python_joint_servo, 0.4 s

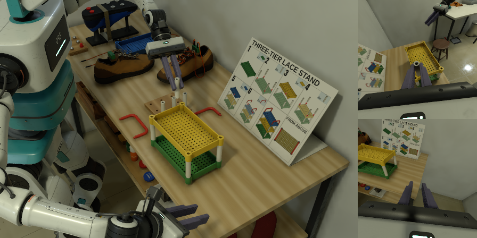R joints 51 73 -56 66 -42 55 -76, 587 -444 161, 61 60 -53, 70 -71 0, 30. L joints 105 49 -112 111 -73 25 -14, 509 32 225, 32 -73 -60, -91 -41 0, 15. Torso joints 356. Camera 577 -1042 979, -5 77 -64, 100 5 -1
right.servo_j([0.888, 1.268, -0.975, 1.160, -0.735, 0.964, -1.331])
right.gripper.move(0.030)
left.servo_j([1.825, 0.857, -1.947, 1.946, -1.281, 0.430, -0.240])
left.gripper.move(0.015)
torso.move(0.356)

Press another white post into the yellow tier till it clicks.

right.servo_j([0.925, 1.275, -1.031, 1.159, -0.705, 0.955, -1.346])
left.servo_j([1.878, 0.516, -1.985, 1.789, -1.448, 0.339, 0.108])
left.gripper.move(0.000)
